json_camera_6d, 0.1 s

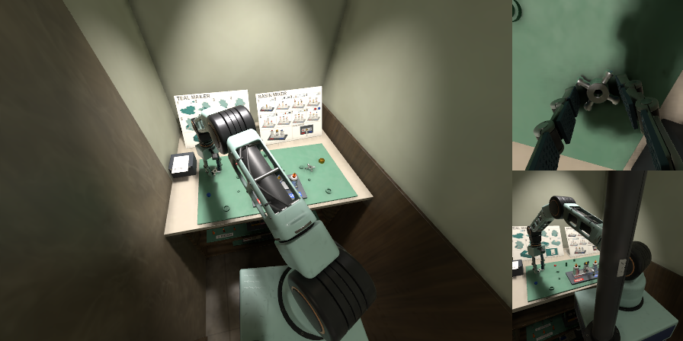R -219 -3 901, 0 65 76, -69 55 -48, 49. Base. Camera 712, 0 -66 -75
{"arm": {"position": [-0.219, -0.003, 0.901], "rotation": [0.727, 0.518, -0.451, -0.686, 0.551, -0.475], "gripper": 0.049}, "base": [0.000, 0.000, 0.000]}

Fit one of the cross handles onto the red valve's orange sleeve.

{"arm": {"position": [-0.219, -0.003, 0.901], "rotation": [0.727, 0.518, -0.450, -0.686, 0.551, -0.475], "gripper": 0.025}, "base": [0.000, 0.000, 0.000]}
